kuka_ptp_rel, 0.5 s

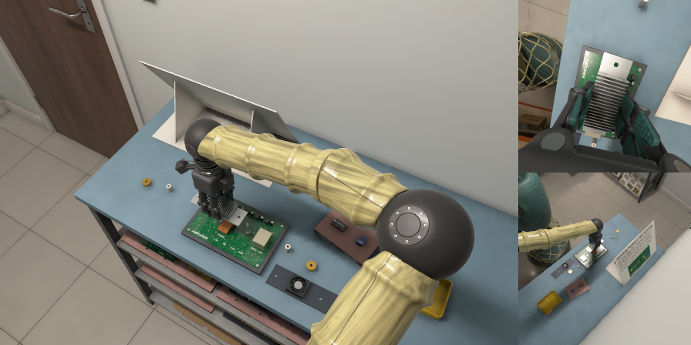R joints 132 28 53 108 -58 -68 -10, 676 -55 113, 0 0 -100, 95 -31 0, 43. Torso joints 522. Base. Camera 129 -306 997, 59 15 -79, 22 -98 -3

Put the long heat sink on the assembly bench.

PTP_REL {A1 -3.25, A2 -10.91, A3 3.80, A4 -6.26, A5 2.09, A6 1.01, A7 4.56}
GRIP(37.5)
SET_torso({t1 -0.9})
